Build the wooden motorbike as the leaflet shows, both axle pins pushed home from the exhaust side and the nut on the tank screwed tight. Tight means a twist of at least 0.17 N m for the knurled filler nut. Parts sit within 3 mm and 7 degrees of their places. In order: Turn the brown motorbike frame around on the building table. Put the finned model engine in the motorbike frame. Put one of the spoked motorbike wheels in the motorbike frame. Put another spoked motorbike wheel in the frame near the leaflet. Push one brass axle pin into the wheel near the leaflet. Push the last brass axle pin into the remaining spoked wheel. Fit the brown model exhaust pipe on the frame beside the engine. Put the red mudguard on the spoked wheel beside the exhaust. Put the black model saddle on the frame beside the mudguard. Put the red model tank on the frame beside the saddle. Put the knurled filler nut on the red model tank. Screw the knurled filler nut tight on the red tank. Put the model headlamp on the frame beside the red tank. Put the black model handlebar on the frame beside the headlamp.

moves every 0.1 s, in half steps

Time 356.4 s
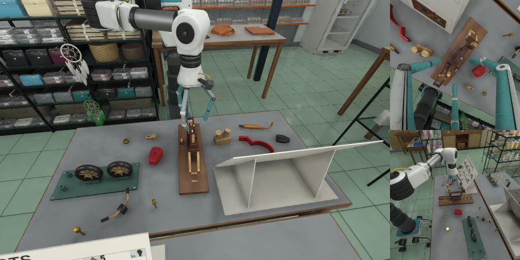C544 R496601367501600495402500478084t500452699i542524699m458524699e418528422

R542488557465404503500e459492500
R548500563461398508500e466494500
R551512565458398511500e473494501
R553520569458398516500
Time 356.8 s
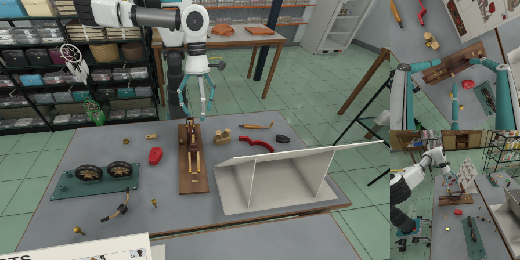C544 R503600374505597478424490435084t500452699i542524699m458524699e412527422

R555532573457402521500
R559542575455404526500
R564562584454406532500e538510500
R568580588453410535500e555518500
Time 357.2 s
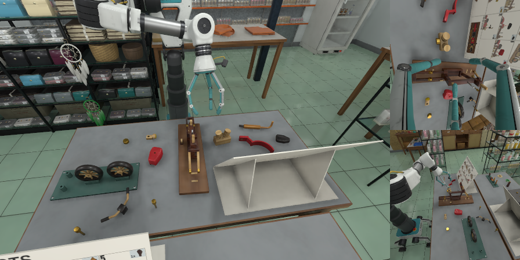C544 R514606386512589457480459411084t500452699i542524699m458524699e414528421

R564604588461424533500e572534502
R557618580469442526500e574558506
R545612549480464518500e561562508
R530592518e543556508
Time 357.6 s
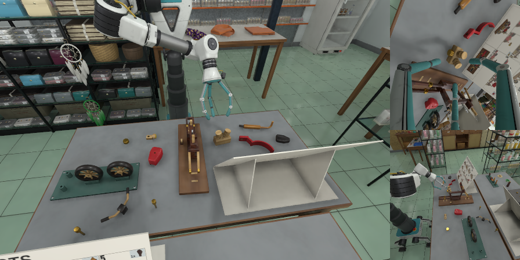C544 R524624398517582445521442421084t500452699i542524699m458524699e427535422

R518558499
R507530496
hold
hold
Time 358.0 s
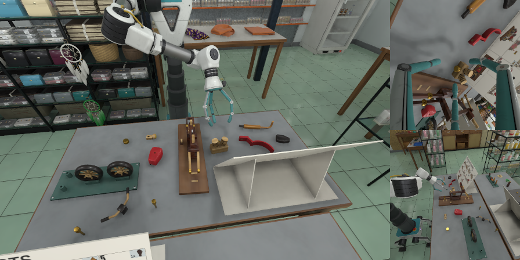C544 R526632397517581444523441423084t500452699i542524699m458524699e429540423

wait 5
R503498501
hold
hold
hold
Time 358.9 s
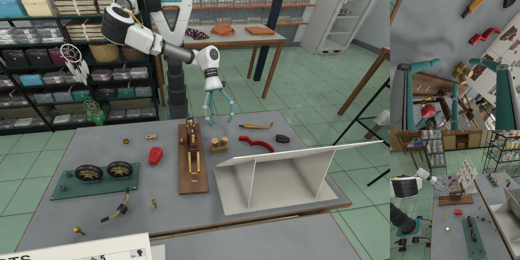C544 R526632397517581444523441422084t500452699i542524699m458524699e429540423

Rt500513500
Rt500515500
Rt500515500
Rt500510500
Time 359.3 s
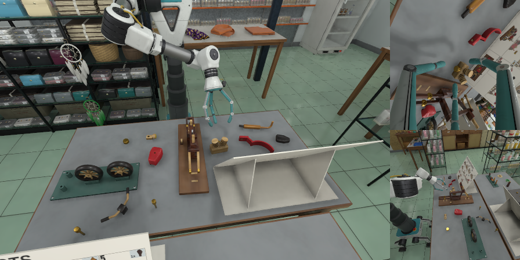C544 R526632397517581444523441422074t500467699i542524699m458524699e429540423

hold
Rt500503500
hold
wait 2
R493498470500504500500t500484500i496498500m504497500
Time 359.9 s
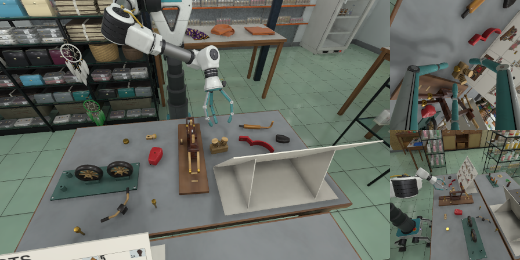C544 R526632397517581444523441422070t500473699i542524699m458524699e429540423

R487498439500508500500t500479500i500500501m500500501
R483498423t500483500e485496497
R485498431500508500500i502501500m498501500e492492498
R492496456e495494498
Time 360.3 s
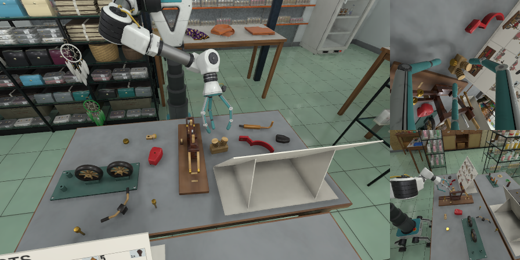C544 R523632385515581443520442421083t500452700i542524700m458524700e427539423

hold
R500498496
hold
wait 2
Rt500516500m499501500
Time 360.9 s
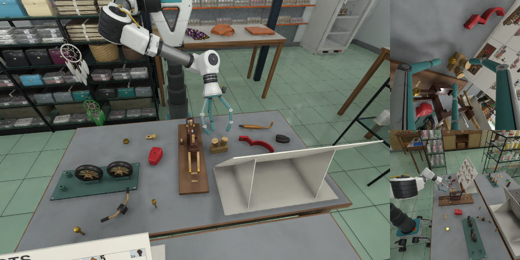C544 R522632384514581443519441421084t500452700i542524699m458524699e427539423

hold
Rt500515500
Rt500508500
hold
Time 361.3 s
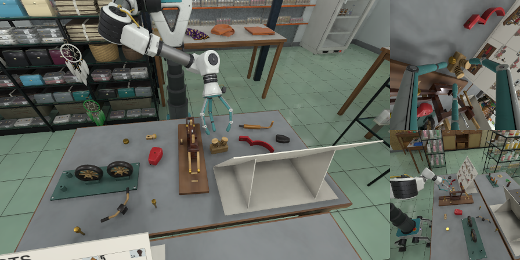C544 R522632384514581443519441421072t500471700i542524699m457525699e427539423

hold
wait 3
R505520488
R508540473498498501500
R511554465
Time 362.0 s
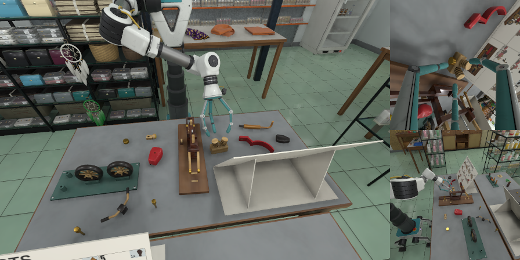C544 R523633383514581443519441421070t500473700i542524699m457525699e428541423

R511548465
R509538475e515522506
R506526481
R504516491
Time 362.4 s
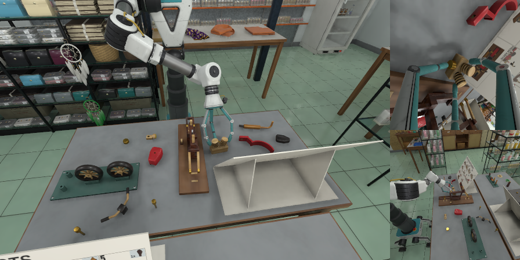C544 R524642376514581443520441422070t500473700i542524699m457525699e430546424

hold
R502500499
hold
hold
hold
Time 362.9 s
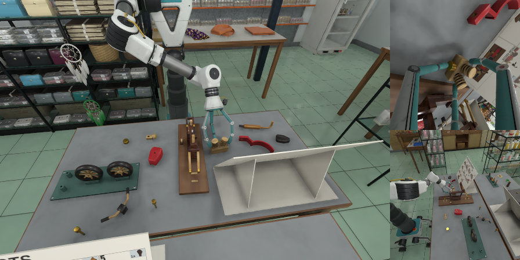C544 R524643376514581443520441422070t500473700i542524699m457525699e431546424

Ri487493500m514492500
hold
hold
Ri489495499m512494499
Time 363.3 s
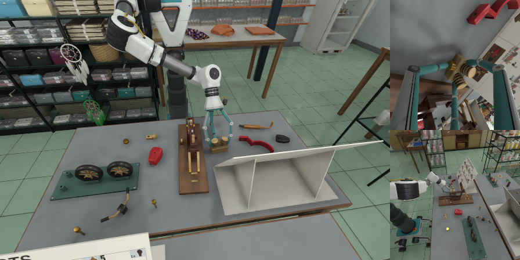C544 R524643376514581443520441422059t500473700i535519700m464519700e431546424

Rt500501499i483493498m517493498
Rt500502499i482494498m519493497
Rt500503499i479495497m522494496
Rt500503500i477496496m523496496
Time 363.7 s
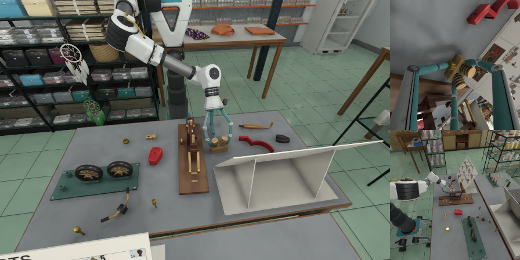C544 R524643376515581443520441422056t500473699i534517700m466518700e431546424

Rt500504500i476498496m524498496
hold
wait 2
R500476504
R499452510501500502500
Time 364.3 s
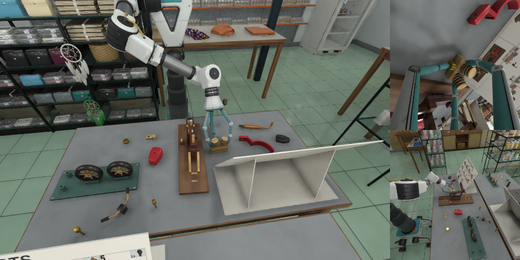C544 R524643376514581443520441422056t500475699i534519701m466519701e431546424

R491420525504498503500e476446490
R482400546508496502500t500496500i491496498m510496498e468426488
R468380563517490507500t500494500i487495496m514494496e446404488
R453368573525482512500t500494500i485494496m517493496e433386493
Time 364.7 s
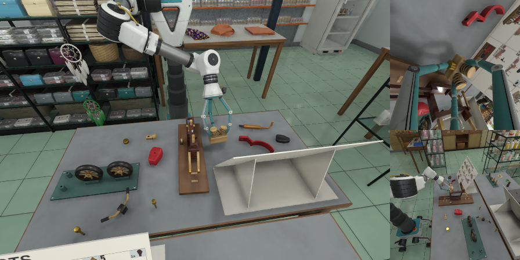C544 R522628382515583446523444420057t500472699i535517700m466516700e425535422

R439360572534468516500t500500501i480496496m522495496
R425362568538454520500t500503500i477498496m524499496
R407374555539436522500t500504500i475501496m525502496
R392390540534418520500
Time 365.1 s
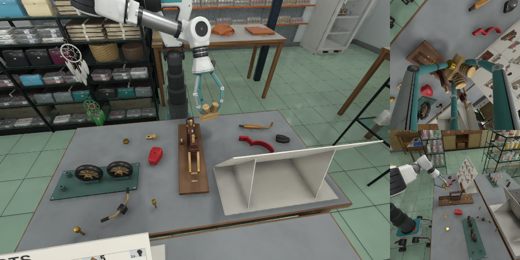C544 R510607394516593467546463419057t500472700i535517700m467517700e410516423

R381418515524404514500
R376450490515396506500e357486534
R378492459506396494500
R385528435499402482500
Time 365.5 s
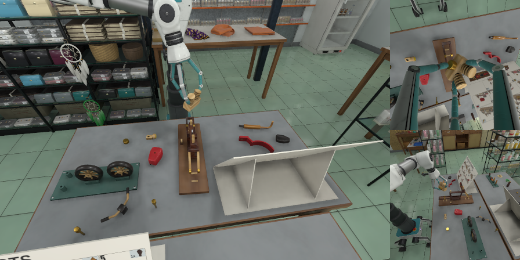C544 R493597396522597486581474448057t500473700i535519700m467519700e386511428

R401562413495412469500
R414588396492426461500
R432606387491444457500
R449616384492460459500e494614501
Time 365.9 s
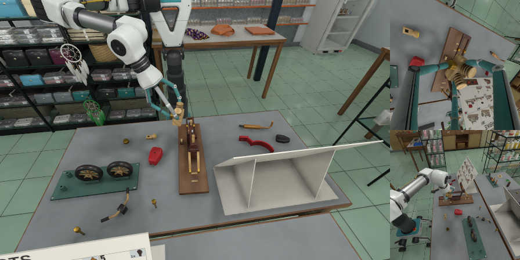C544 R478607382542591500590458491057t500473700i535519700m467519700e371528433

R470610398495474469500e527600490
R488596415496484480500e548582483
R508576448496492488500e547560486
R521558475
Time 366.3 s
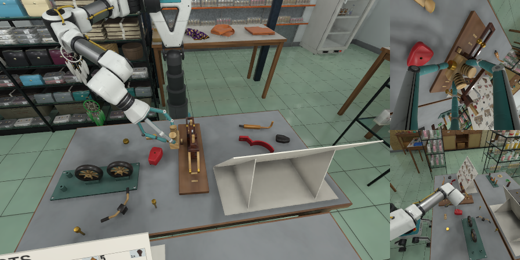C544 R473626365558581506581442506057t500473700i535519700m467519700e376543431

R520532496
R513514502
hold
hold
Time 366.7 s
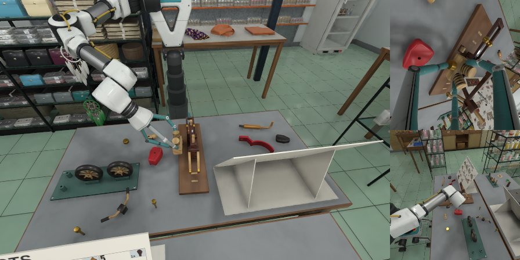C544 R476631364559581505581441507057t500473700i535519700m467519700e379545430

hold
R515498503497498506500
R529498503497494511500
R543498504497494511500
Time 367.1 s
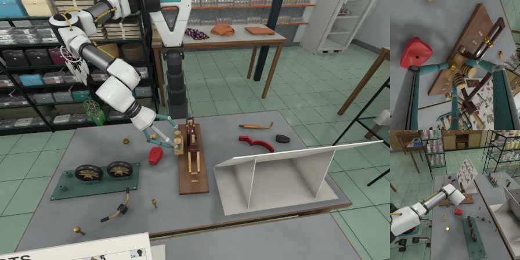C544 R478631364556583505582444509057t500473700i535519700m467519700e381545429

R546498505498496508500
R541498505
R538498507
R530500504
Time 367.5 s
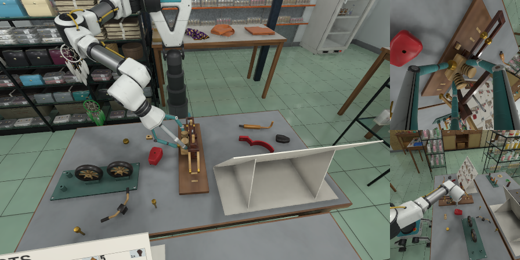C544 R485631364553584505584446510057t500473700i535519700m467519700e386544427

R525502505
hold
hold
hold
hold
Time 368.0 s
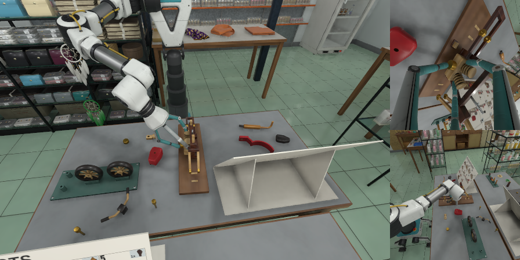C544 R487632364553584505584446510057t500473700i535519700m467519700e388545426

Ri510506500m487507500
Ri515509500m483510500
Ri517509500m482510500
R502498504i514507499m494503500
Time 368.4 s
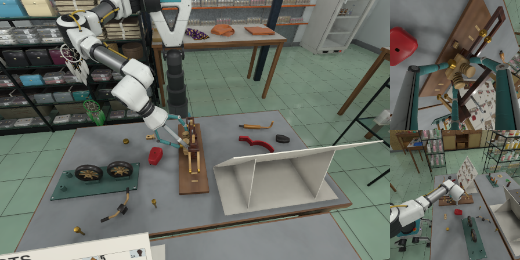C544 R487632364553584505584446510074t500473700i545524700m454526700e388545427

R505498504i507505500m501498500
Ri496501500m508494500
Ri491500501m510493500
Rm505497500
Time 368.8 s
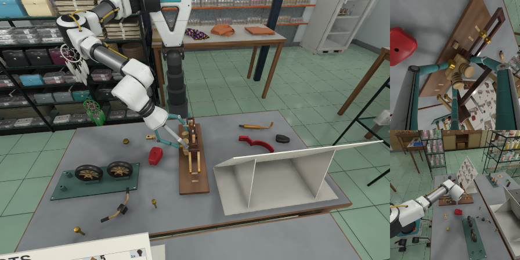C544 R487632364554584505584446511069t500473700i545524700m461521700e388545426

Ri495501500m500501500
Rm498502500
Ri498501500
Ri497501500
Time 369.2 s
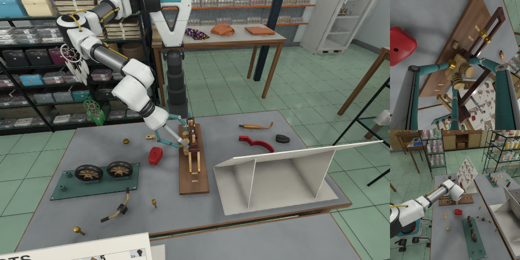C544 R487632364554584505584446511068t500473700i542524700m460523700e388545426

Ri496501500
Ri496501500
R501498502501500493500i496500500
R497500504504500478500i496500500e479528511
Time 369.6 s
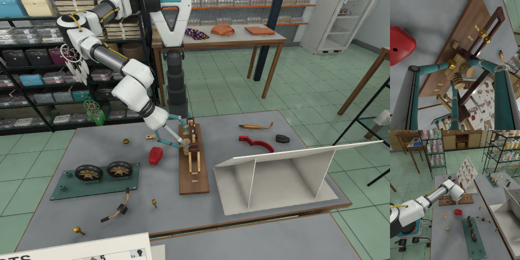C544 R487632364555583505583445511065t500473700i537524700m460523700e388545427

R495502503505500463500
R495502503506500456500
R496500502505500454500
R501500502504500457500t500501499
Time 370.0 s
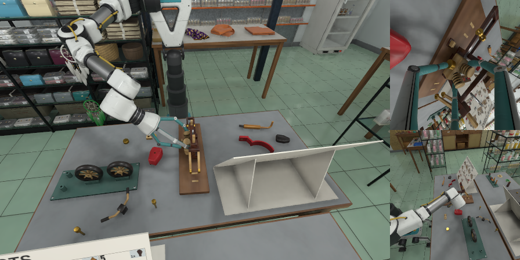C544 R487631365573568508567426508066t500473700i536525700m460523700e383554430

R502502504504500461500t500502499
R505502504503498467500
R505502504503500476500t500503500
R509500504501500486500t500502500
